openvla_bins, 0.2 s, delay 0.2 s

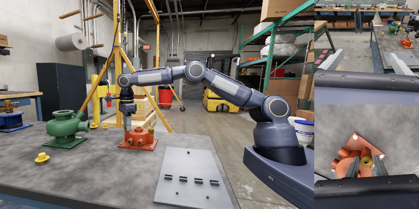R -147 110 723, -2 99 17, -51 -15 85, 34. L 410 -57 51, -95 18 24, 23 -8 97, 110. Base. Camera 1145, 2 -99 -17

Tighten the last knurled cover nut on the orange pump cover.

128 128 128 128 127 129 0 128 128 128 128 128 128 255 128 128 128
